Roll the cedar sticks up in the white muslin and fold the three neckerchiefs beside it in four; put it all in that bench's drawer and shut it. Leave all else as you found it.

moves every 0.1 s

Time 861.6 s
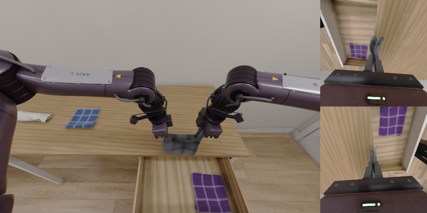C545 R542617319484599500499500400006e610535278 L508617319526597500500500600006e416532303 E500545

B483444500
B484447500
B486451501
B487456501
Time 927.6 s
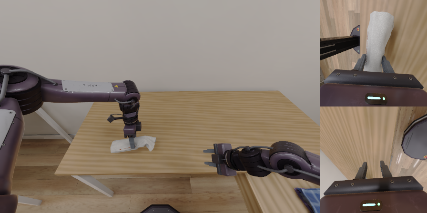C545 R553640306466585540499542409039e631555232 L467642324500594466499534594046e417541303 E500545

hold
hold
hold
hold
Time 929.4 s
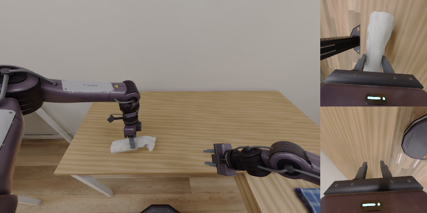C545 R553640306466585540499542409039e631555232 L467642324500594466499534594046e417541303 E500545

L500499499 B499493500
B499491500
B498491500
B498491500
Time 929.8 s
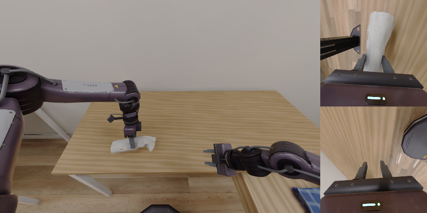C545 R553640306466585540499542409039e631555232 L467642324500594466499534594046e417541303 E500545

B498490500
B498490500
B498490500
B498490500
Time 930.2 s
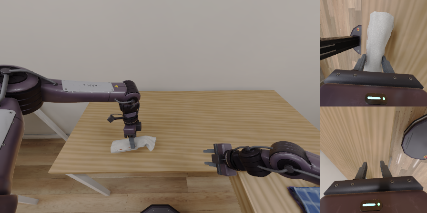C545 R553640306466585540499542409039e631555232 L467642324500594466499534594046e417541303 E500545

B498491500
B499492500
B499492500
B498492500
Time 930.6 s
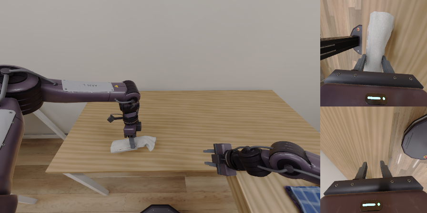C545 R553640306466585540499542409039e631555232 L467642324500594466499534594046e417541303 E500545

B498494500
B499495500
B500496500
hold
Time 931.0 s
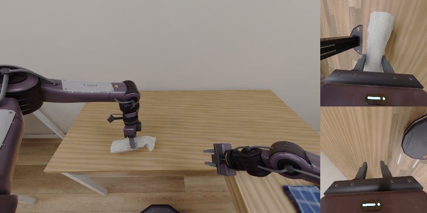C545 R553640306466585540499542409039e630555232 L467642324500594466499534594046e417541303 E500545

B500499500
hold
B499498500
B499497500
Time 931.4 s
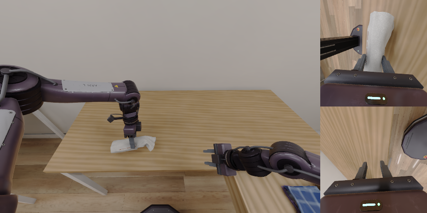C545 R553640306466585540499542409039e631555232 L467642324500594466499534594046e418541303 E500545

B499496500
B499495500
B499493500
B499492500
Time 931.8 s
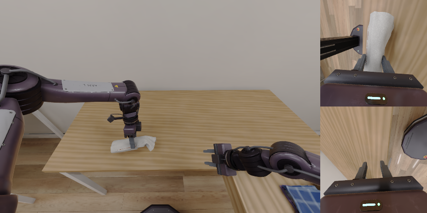C545 R553640306466585540499542409039e631555232 L467642324500594466499534594046e418541303 E500545

B498492500
B498491501
B498490501
B498490500
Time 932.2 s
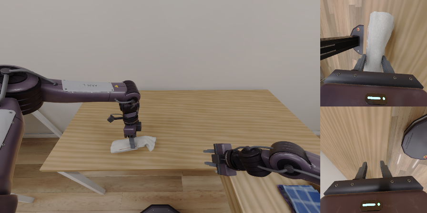C545 R553640306466585540499542409039e631555232 L467642324500594466499534594046e418541303 E500545

B498490499
B498490500
B498491500
B499491500
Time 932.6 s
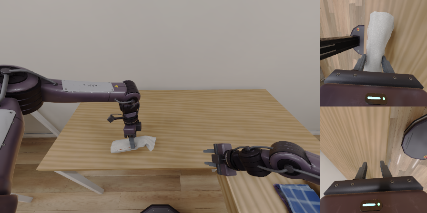C545 R553640306466585540499542409039e630555232 L467642324500594466499534594046e417541303 E500545

B499491500
B498492500
B498493500
B499494500
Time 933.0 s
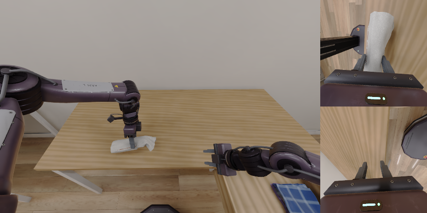C545 R553640306466585540499542409039e631555232 L467642324500594466499534594046e417541303 E500545

B499495500
B499496500
hold
hold
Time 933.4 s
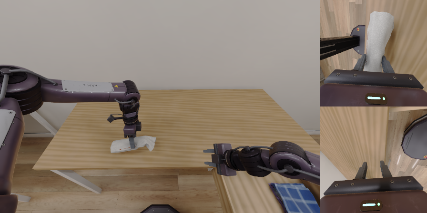C545 R553640306466585540499542409039e630555232 L467642324500594466499534594046e417541303 E500545

B500499500
B500498500
B500497500
B499496500
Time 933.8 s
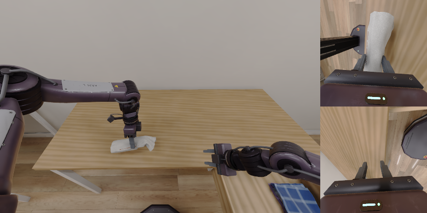C545 R553640306466585540499542409039e631555232 L467642324500594466499534594046e418541303 E500545

B499494500
B499493500
B498492500
B498492500
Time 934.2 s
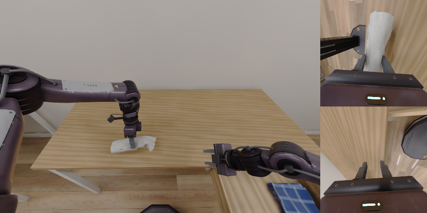C545 R553640306466585540499542409039e631555232 L467642324500594466499534594046e417541303 E500545

B498491501
B498490500
B498490500
B499490500
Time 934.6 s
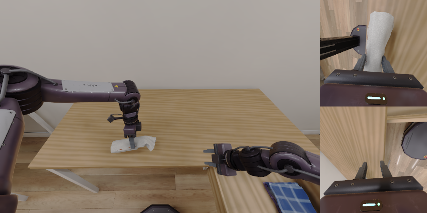C545 R553640306466585540499542409039e631555232 L467642324500594466499534594046e417541303 E500545

B499490500
B498491500
B498491500
B498492500
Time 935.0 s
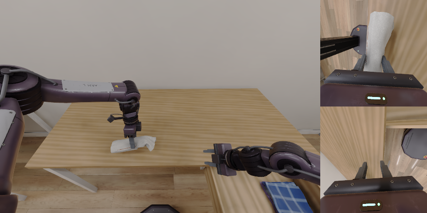C545 R553640306466585540499542409039e631555232 L467642324500594466499534594046e417541303 E500545

B498492500
B499493500
B499494500
B499496500
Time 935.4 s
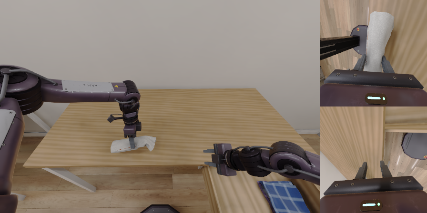C545 R553640306466585540499542409039e631555232 L467642324500594466499534594046e417541303 E500545

B500497500
hold
hold
B499499500
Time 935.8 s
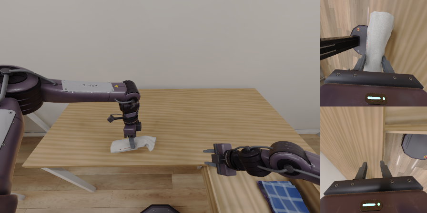C545 R553640306466585540499542409039e630555232 L467642324500594466499534594046e417541303 E500545

B499498500
B499496500
B499495500
B499494500
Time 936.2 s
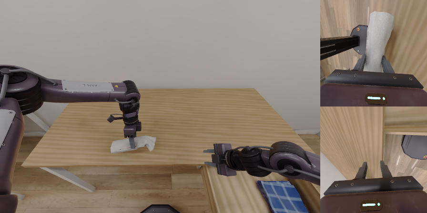C545 R553640306466585540499542409039e631555232 L467642324500594466499534594046e417541303 E500545

B499492500
B498491501
B498491501
B498491500
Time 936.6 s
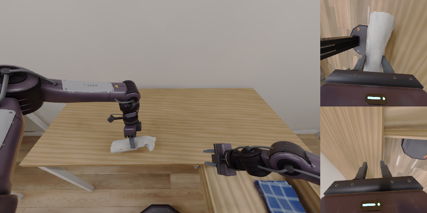C545 R553640306466585540499542409039e631555232 L467642324500594466499534594046e418541303 E500545

B498491499
B498490500
B499490500
B499490500
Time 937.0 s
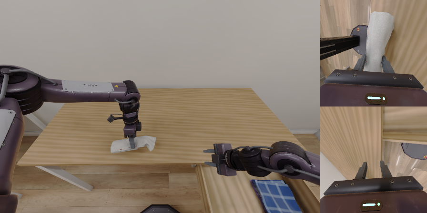C545 R553640306466585540499542409039e631555232 L467642324500594466499534594046e417541303 E500545

B498491500
B498491500
B498492500
B499493500
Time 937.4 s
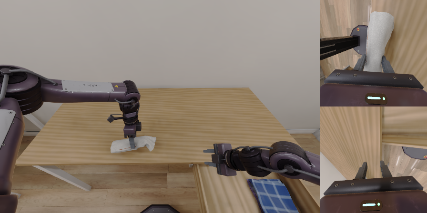C545 R553640306466585540499542409039e631555232 L467642324500594466499534594046e417541303 E500545

B499494500
B499495500
B499496500
hold
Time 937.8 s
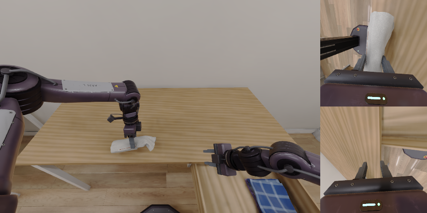C545 R553640306466585540499542409039e630555232 L467642324500594466499534594046e417541303 E500545

hold
B500499500
B500498500
B499497500
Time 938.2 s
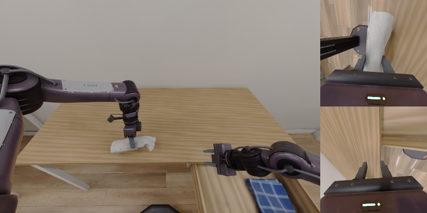C545 R553640306466585540499542409039e631555232 L467642324500594466499534594046e418541303 E500545

B499496500
B499494500
B499493500
B499492501
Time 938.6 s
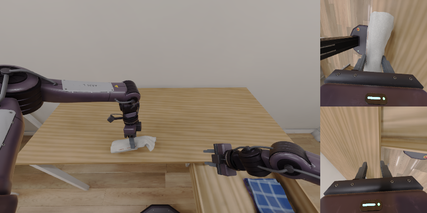C545 R553640306466585540499542409039e631555232 L467642324500594466499534594046e417541303 E500545

B498492501
B498491500
B498490499
B498490500
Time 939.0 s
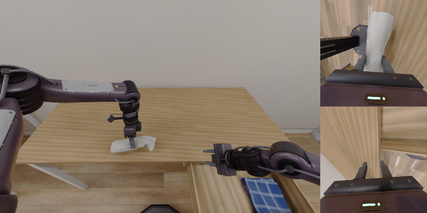C545 R553640306466585540499542409039e631555232 L467642324500594466499534594046e418541303 E500545

B498490500
B498490500
B498491500
B499491500
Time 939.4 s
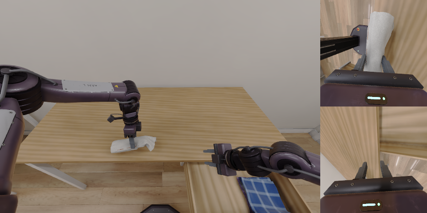C545 R553640306466585540499542409039e630555232 L467642324500594466499534594046e417541303 E500545

B499491500
B498492500
B498493500
B499494500
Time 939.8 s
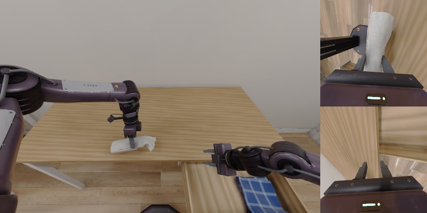C545 R553640306466585540499542409039e630555232 L467642324500594466499534594046e417541303 E500545

B499496500
B500497500
hold
B500499500
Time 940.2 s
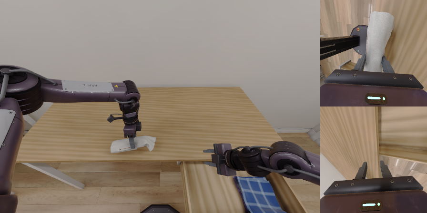C545 R553640306466585540499542409039e631555232 L467642324500594466499534594046e417541303 E500545

B499499500
B499498500
B499497500
B499495500
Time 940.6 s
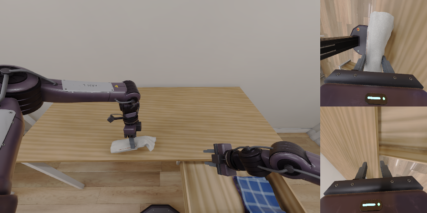C545 R553640306466585540499542409039e631555232 L467642324500594466499534594046e417541303 E500545

B499494500
B499493500
B499492500
B499492501
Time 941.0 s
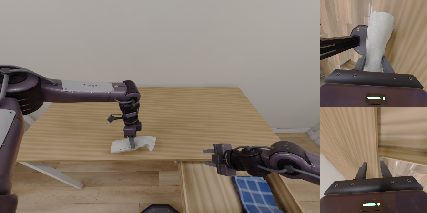C545 R553640306466585540499542409039e631555232 L467642324500594466499534594046e417541303 E500545

B498491501
B498490500
B498490500
B498490500
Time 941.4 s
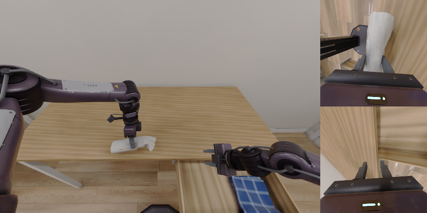C545 R553640306466585540499542409039e631555232 L467642324500594466499534594046e417541303 E500545

B498490500
B498491500
B498491500
B499491500
